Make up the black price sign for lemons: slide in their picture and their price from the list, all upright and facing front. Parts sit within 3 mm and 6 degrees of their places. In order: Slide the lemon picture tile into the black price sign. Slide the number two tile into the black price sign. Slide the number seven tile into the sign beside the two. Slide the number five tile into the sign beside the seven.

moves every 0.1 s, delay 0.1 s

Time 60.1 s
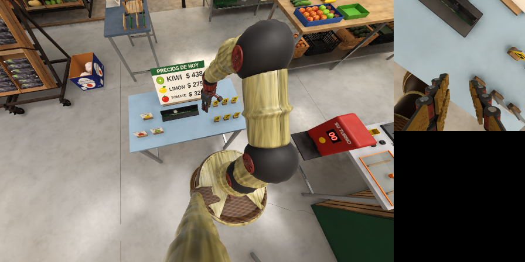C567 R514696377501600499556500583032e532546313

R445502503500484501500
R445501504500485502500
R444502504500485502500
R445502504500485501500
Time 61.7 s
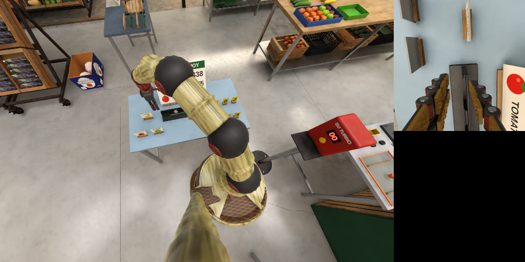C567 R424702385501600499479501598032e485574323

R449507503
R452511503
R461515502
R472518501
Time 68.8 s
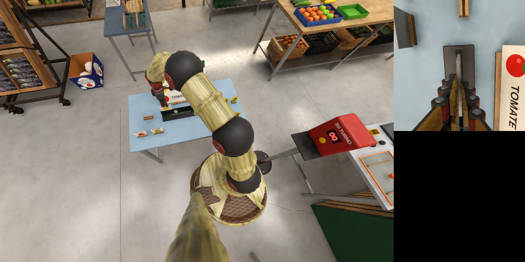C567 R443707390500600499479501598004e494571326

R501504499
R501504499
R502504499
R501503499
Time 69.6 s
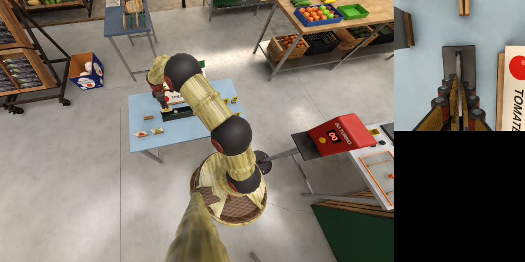C567 R443712390500600499479501598004e493574328

R502504499
R501504499
R501504499
R501504499
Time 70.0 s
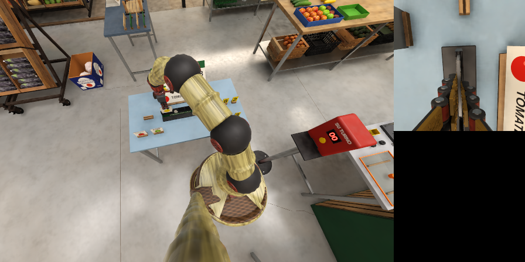C567 R443715390500600499479501598004e492575328

R501504499
R502504499
R502504498
R502504498
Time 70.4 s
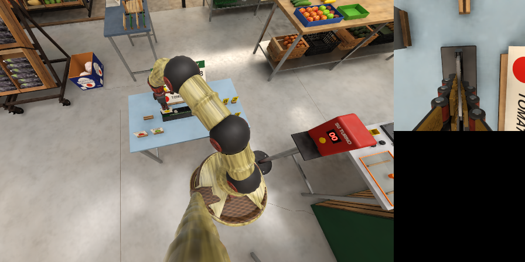C567 R444717390500600499479501598004e492577329

R501504499
R501504499
R501504499
R501504499
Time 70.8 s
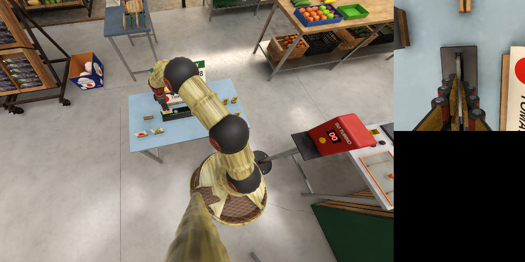C567 R444720390500600499479501598004e491578330

R501504499
R502504499
R502503499
hold
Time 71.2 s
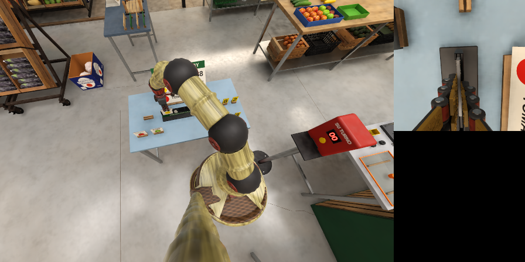C567 R443722390500600500479500598004e491579330

hold
R501498499
hold
hold
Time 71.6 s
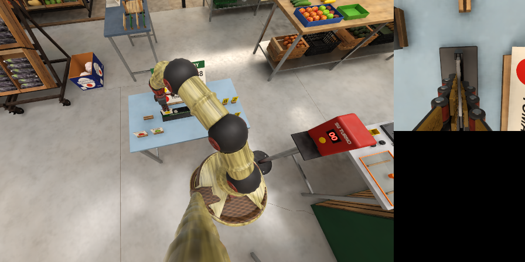C567 R443722390500600499479501598004e491579330

hold
hold
hold
R502499498499500500526
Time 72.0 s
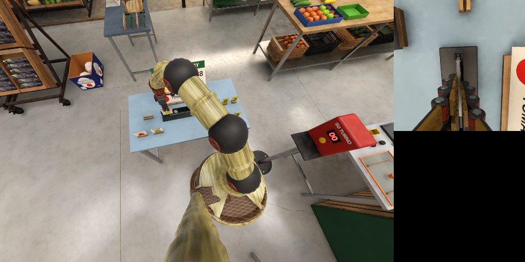C567 R443722390500600500479500598004e491579330

hold
hold
hold
hold
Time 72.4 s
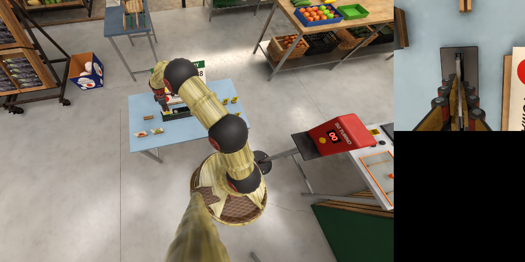C567 R444722390500600499479501598006e491580330

hold
hold
hold
hold
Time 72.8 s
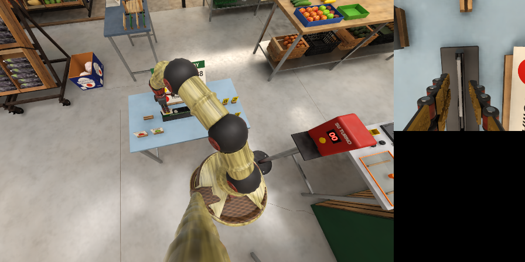C567 R444722390500600499479501598032e491580330

hold
R501494499
R501487499
R503480500
R509476501
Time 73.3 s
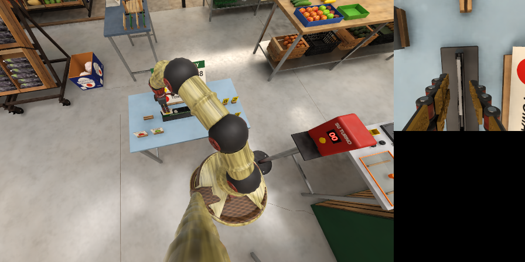C567 R444719390500600499479501598032e492577329

R519477504
R533484508
R544491511
R553497512
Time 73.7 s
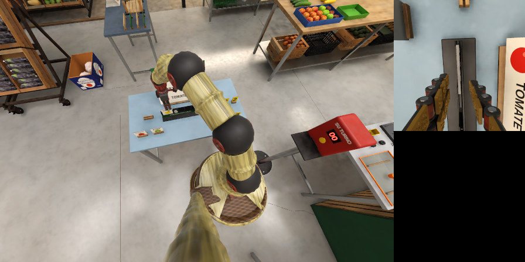C567 R453712393500600499479501598032e500571330

R556498513
R558498513501499499500
R557498514
R557498513
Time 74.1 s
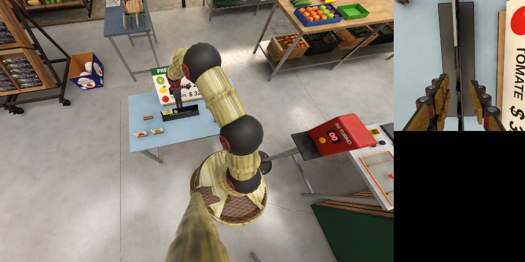C567 R475712398500600499478501598032e511567332

R557499513
R557498514
R558498514
R558498514
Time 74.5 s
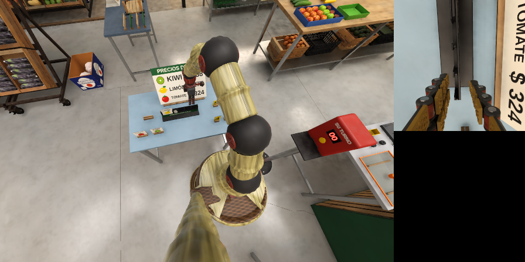C567 R498712404500600499478501598032e523566335

R557498514501499500500
R557498514
R557498513
R557498513
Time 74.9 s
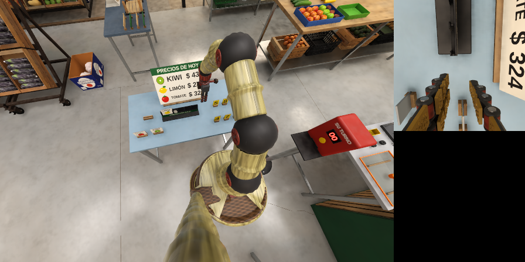C567 R523712410499600500477500597032e534566338

R557498514
R557498514
R558499514500499499500
R557499514
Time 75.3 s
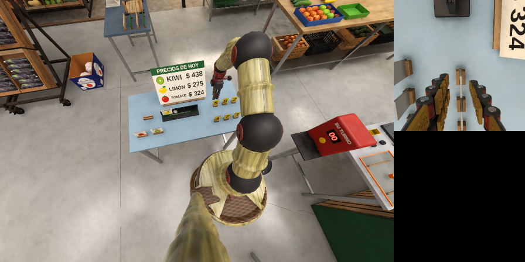C567 R543712415499600500477500597032e546568341

R557499513
R557499513501500499500
R556500513
R552504512
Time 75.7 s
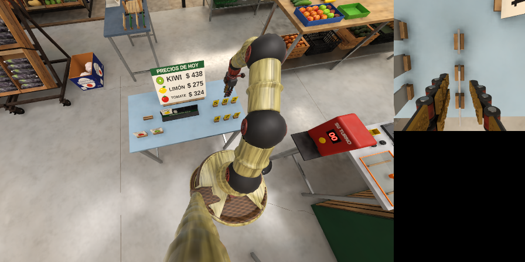C567 R566712421499600500476500597032e558572344

R546510510
R535514508
R523515505
R511514502
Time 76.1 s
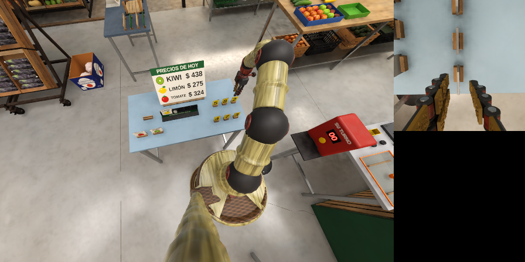C567 R583717425499600500476500597032e566579348

R503510500
hold
hold
hold
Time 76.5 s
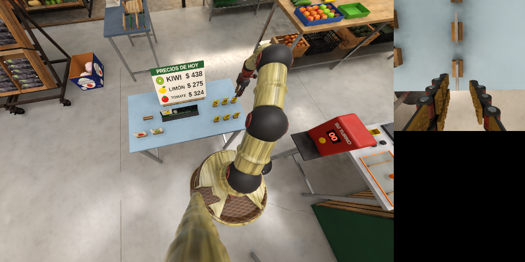C567 R586721426500600500476500597032e567581349

hold
hold
hold
R498498499
R497498498
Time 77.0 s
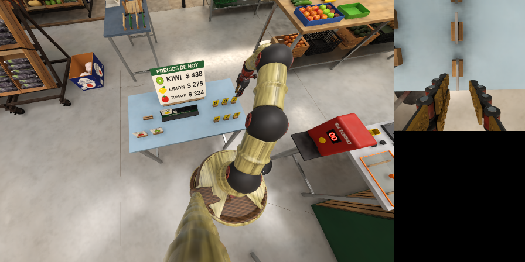C567 R585721426500600500476500597032e567581349

hold
hold
hold
R498504497500501500500
R497511495500502500500
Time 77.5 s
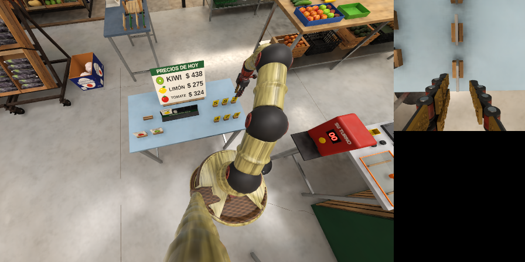C567 R585721426500600500476500597032e567582349

R497518495500502500500
R498519497
R498515499500501499500
R499510499
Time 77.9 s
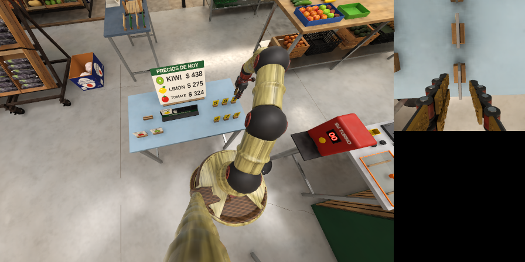C567 R584730424500600500479500598032e567586351

R499504499
hold
hold
hold
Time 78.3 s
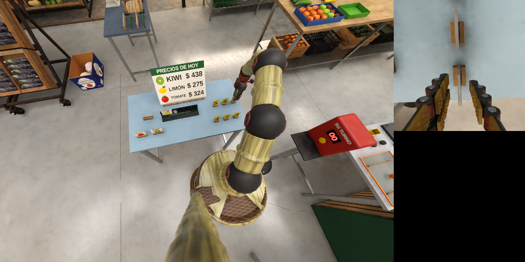C567 R584731424500600500479500598032e567587351

hold
R499498499500500500468
hold
hold
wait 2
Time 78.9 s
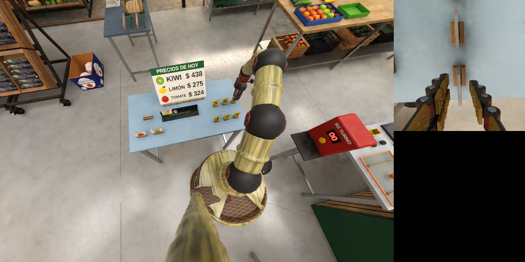C567 R584731425500600500479500598032e567587351

hold
hold
hold
hold
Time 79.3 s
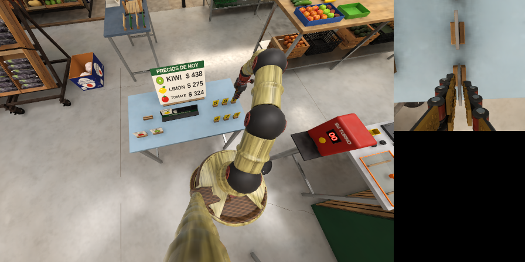C567 R584731425500600500479500598005e567587351

hold
hold
hold
R499494498
R499486498
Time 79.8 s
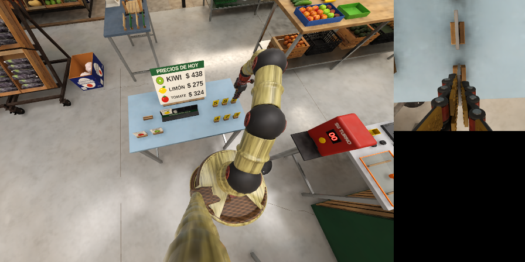C567 R584731424500600500479500598004e567587351

R499474498
R499463498
R494455498
R487451496
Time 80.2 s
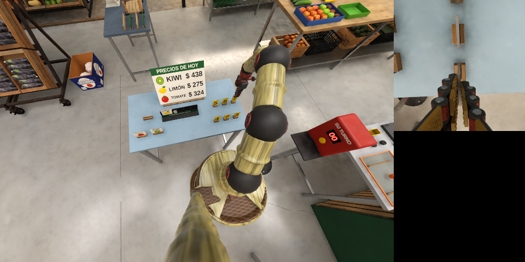C567 R584720424500600500479500598004e565578347

R475455493
R464461490
R455471487
R449479486
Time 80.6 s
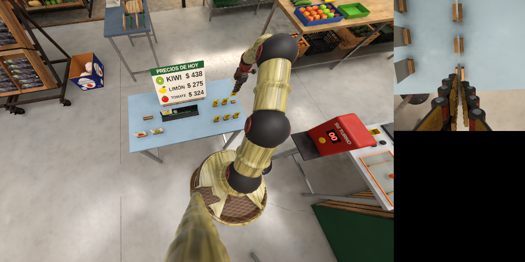C567 R573703422501600500479500598004e557566340

R447487485
R446492485500500501500
R445496485
R445498485
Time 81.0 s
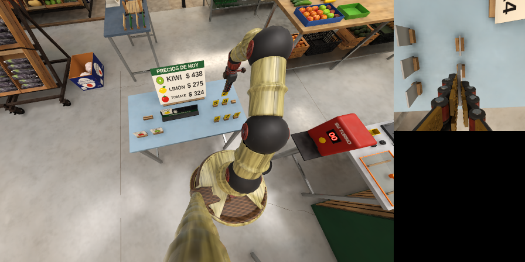C567 R552699416501600501479500598004e547561335

R445498484
R446498485
R446498485
R446499485
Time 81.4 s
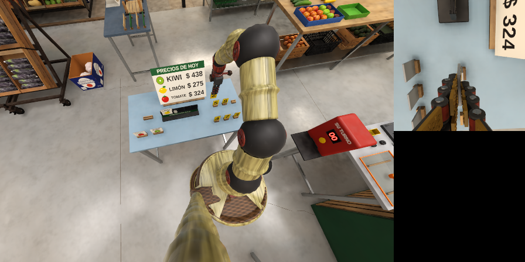C567 R530699411501600500479500598004e536559332

R446499485
R447499484
R447498485
R447498485
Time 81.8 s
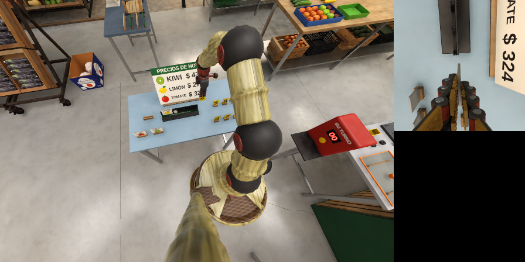C567 R507699405501600501479500598004e526558329

R447499485
R447499485
R450500486
R454501487
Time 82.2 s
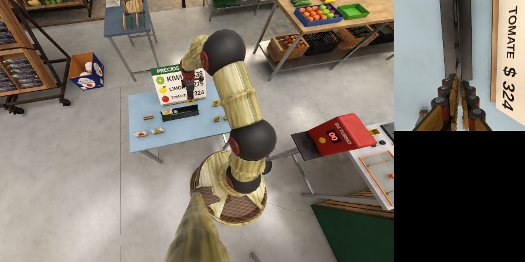C567 R483699399501600500479500598004e515559327

R463506488
R473511492
R485514495
R495513498
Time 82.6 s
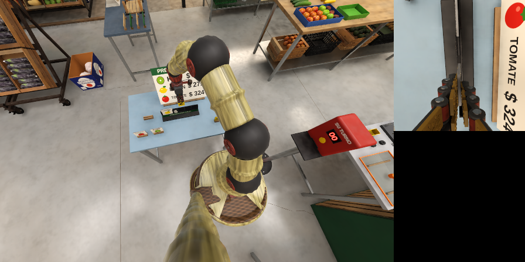C567 R471704396501600500479500598004e509563328

R500508499
R502502499
hold
hold
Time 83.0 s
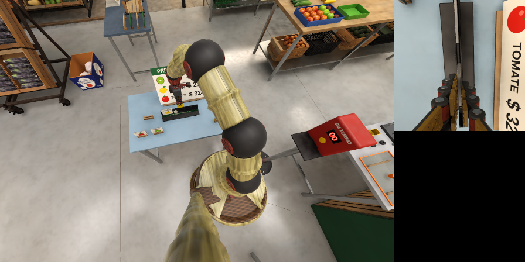C567 R470706396500600500479500598004e508564328

hold
hold
hold
R503498500
hold
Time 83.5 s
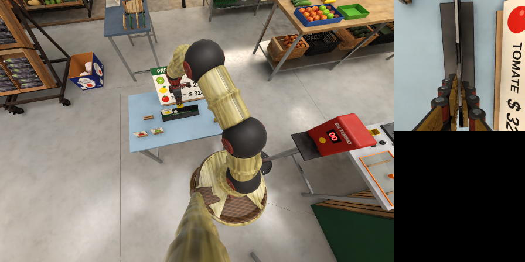C567 R470706396501600500479500598004e508565328

R503498499
hold
hold
hold
R501498500499500500500
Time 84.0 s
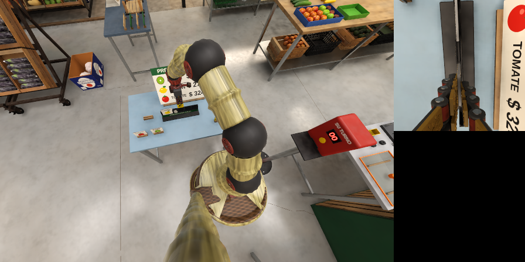C567 R471706396501600500479500598004e508564328

R500499500
R501501500499500500500
R501503499
R501504498
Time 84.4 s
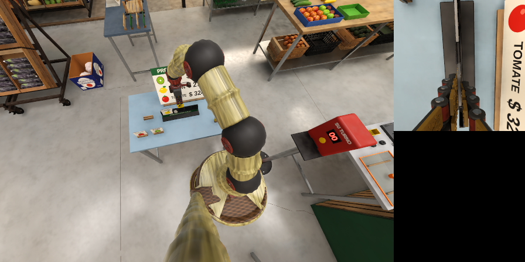C567 R471708396501600499479501598004e508566329

R501504498
R502504498
R502504499
R501504499
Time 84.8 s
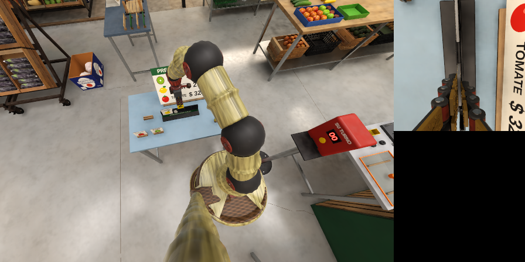C567 R471710396501600499479501598004e507567330

R501504499
R501504499
R502505499
R502505499
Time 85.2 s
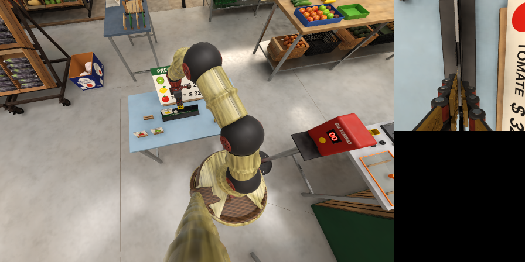C567 R471712396501600499479501598004e507568331

R501504499
R501504499
R501504499
R501504499
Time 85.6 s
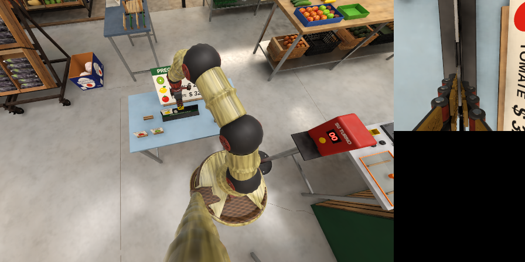C567 R471715396501600499479501598004e506570332

R501503499
R501504499
R501504499
R501504499
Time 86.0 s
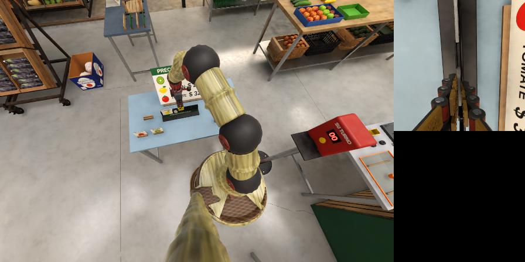C567 R471718396501600499479501598004e506572333

R501504499
R502504499
R502504499
R501504499
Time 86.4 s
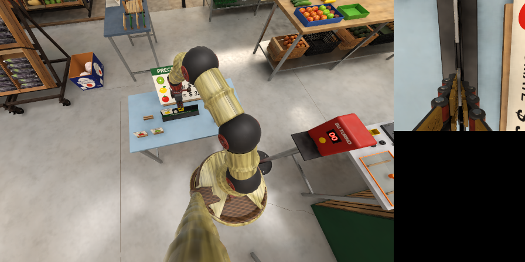C567 R471720396501600499479501598004e505573334

R501504499
R501504499
R501504498
R502504498
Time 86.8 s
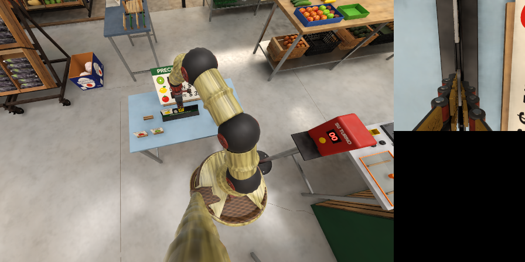C567 R471722396501600499479501598004e505575334

R502503499
R502502499
hold
R501498499
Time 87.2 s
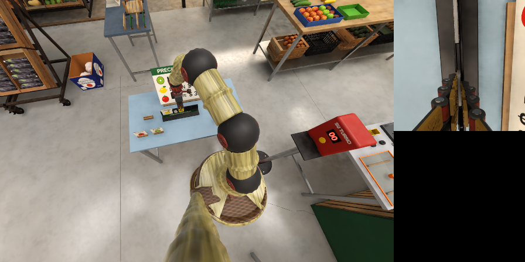C567 R470722396501600499479501598004e504575335

hold
hold
hold
hold
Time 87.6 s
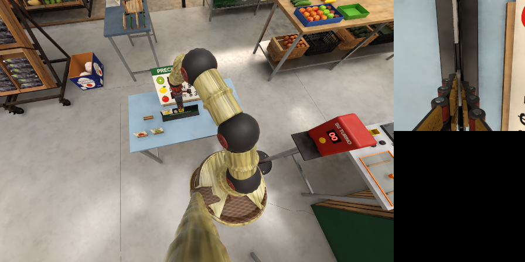C567 R471722396501600499479501598004e505575334

hold
R502499499500500500526
hold
hold
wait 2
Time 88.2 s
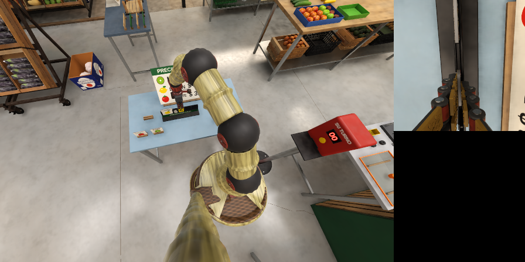C567 R471722396501600499479501598006e505575335

hold
hold
hold
hold
